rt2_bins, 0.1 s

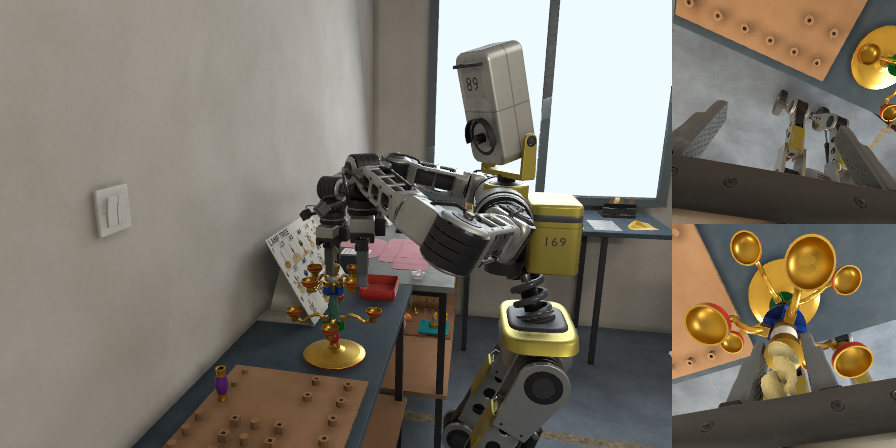R 459 54 251, 0 0 -100, -10 -99 0, 34. L 328 296 334, 0 0 -100, 18 -98 0, 110. Base. Camera 126 1268 674, 25 -94 -24, -97 -25 -1

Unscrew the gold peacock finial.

0 129 128 128 128 128 170 255 128 128 128 128 128 128 0 128 128 128
